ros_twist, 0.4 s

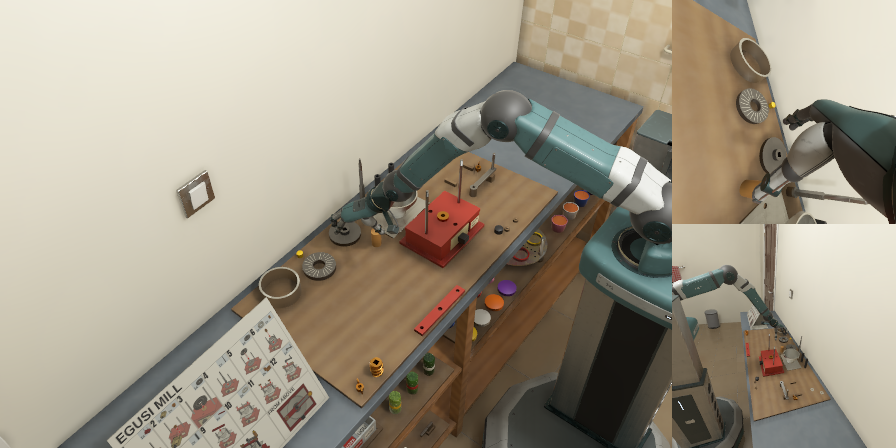R 200 -656 123, -23 -15 -96, 53 -85 0, 96, tips 15 -12 123, 24 106 124, 7 106 125. Base. Camera 1074 188 1378, -48 -51 -71, -67 74 -8

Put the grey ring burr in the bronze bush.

twist: {linear: {x: 0.000, y: -0.001, z: -0.080}, angular: {x: 0.00, y: 0.00, z: 0.00}}
gripper: {position: 0.096}
thumb: {thumb_x: 0.000, thumb_y: 0.000, thumb_z: 0.000}
index: {index_x: 0.000, index_y: 0.000, index_z: 0.000}
middle: {middle_x: 0.000, middle_y: 0.000, middle_z: 0.000}
cmd_vel: {linear: {x: 0.000, y: 0.000}, angular: {z: 0.000}}
